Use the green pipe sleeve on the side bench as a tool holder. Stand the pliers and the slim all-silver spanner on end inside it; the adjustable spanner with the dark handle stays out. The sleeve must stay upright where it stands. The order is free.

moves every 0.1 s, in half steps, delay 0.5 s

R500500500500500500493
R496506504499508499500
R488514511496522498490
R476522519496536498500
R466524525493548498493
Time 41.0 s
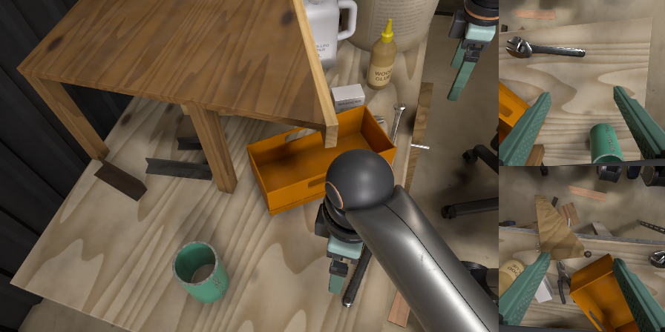C556 R579642387499600500467500406080e644595415 L514646300500600500467500405080e550597240

R458522528493556498500
R453520529493558498493e473498492
R453518529492556497500e472498490
R455516528492556497492e471502492
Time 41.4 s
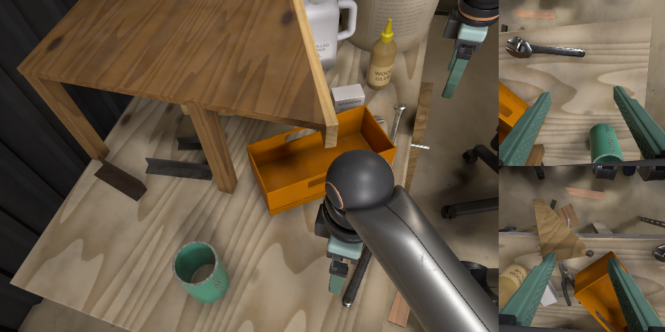C556 R576644389500600498453498412066e642596415 L514646300500600500467500405080e550597240

R459520524492558494500e468504491
R465522521492558494493e469506493
R472526520492556491500e473508495
R478532517492554488493
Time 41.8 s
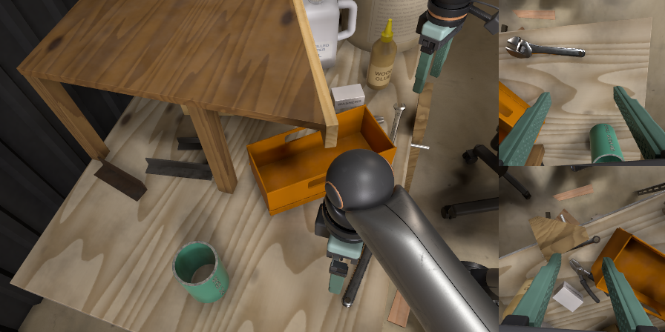C556 R567649395500600491421495439052e637596414 L514646300500600500467500405080e550597240

R484540515494554487500
R491544514494554484500e480528502
R497544511495550483500e484530504
R502542509496544484500
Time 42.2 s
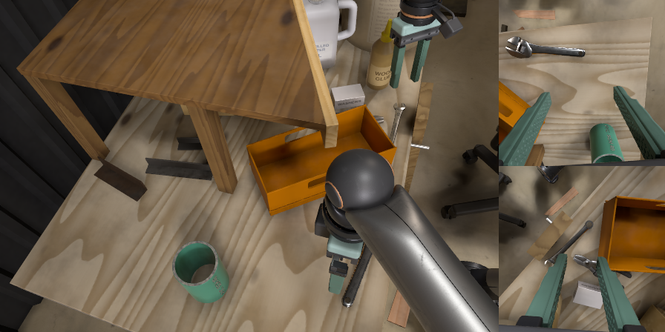C556 R559653400500599484402497478037e630598412 L514646300500600500467500405080e550597240

R504532504498532489500
R503524503498522491500
R501514501499512496500
R501506501
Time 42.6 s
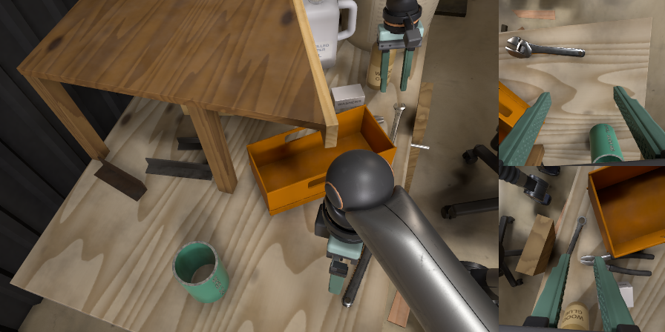C556 R556663403505597478402509518030e625603412 L514646300500600500467500405080e550597240

hold
R500500500500500500500
hold
R502508496
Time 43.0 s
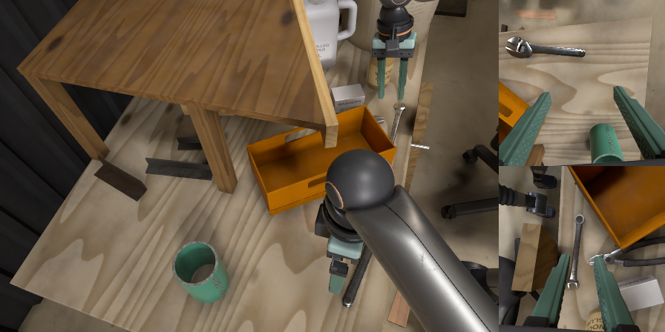C556 R557668404507597475408516535030e624605412 L514646300500600500467500405080e550597240

R503522489
R506538483
R507554478
R507560475e504530510
R508562476
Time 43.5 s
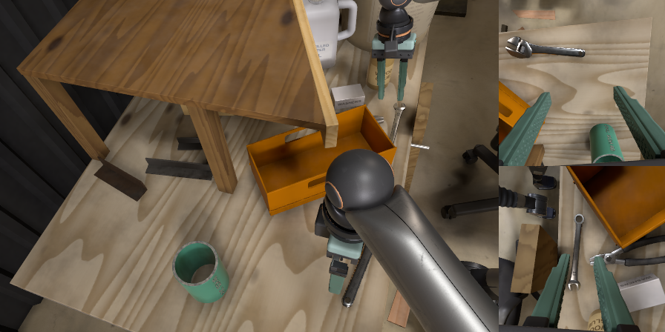C556 R557669404507597475408516536030e624605413 L514646300500600500467500405080e550597240

R507562478
R507562478
R505554482
R505542487
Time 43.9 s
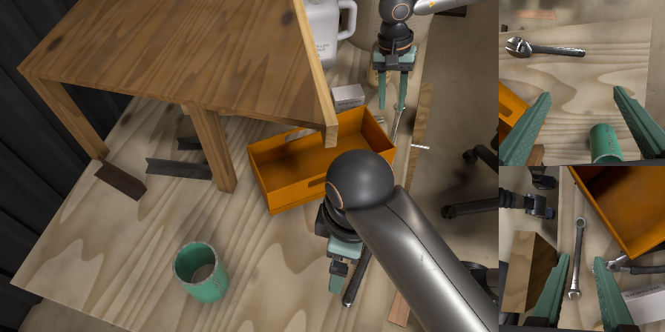C556 R558678400507597475408516536030e624610414 L514646300500600500467500405080e550597240

R503528492
R502516496500500500470
R501508499
hold
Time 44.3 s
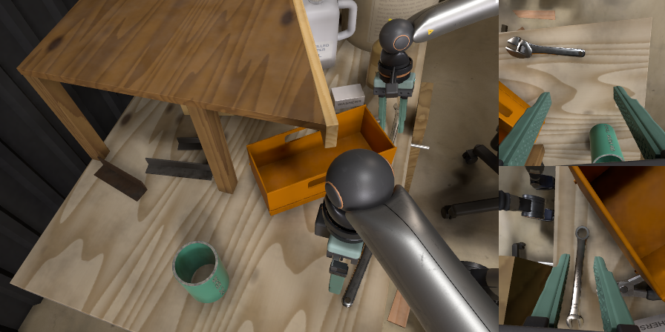C556 R560692395507597475408516536030e624615415 L514646300500600500467500405080e550597240

hold
hold
hold
hold
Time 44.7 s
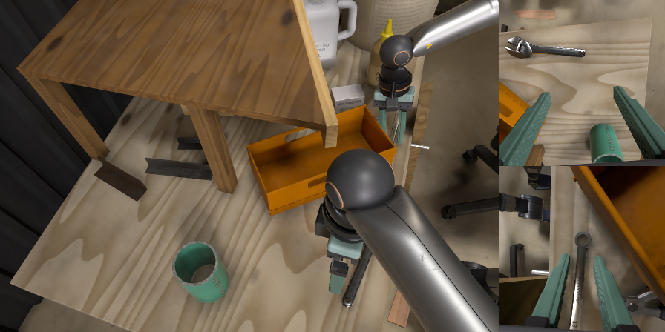C556 R560696394507597475408515536026e623616415 L514646300500600500467500405080e550597240

R501498499
R501490499
R500466500
R500440500
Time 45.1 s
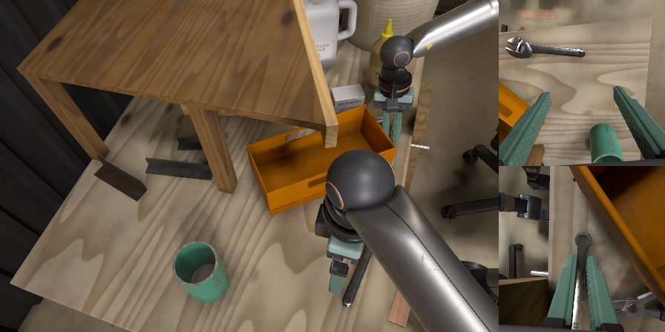C556 R560696393507597475408516536012e623616415 L514646300500600500467500405080e550597240

R500424500
R500422500e510464496
R499434501
R499454501
R500474500
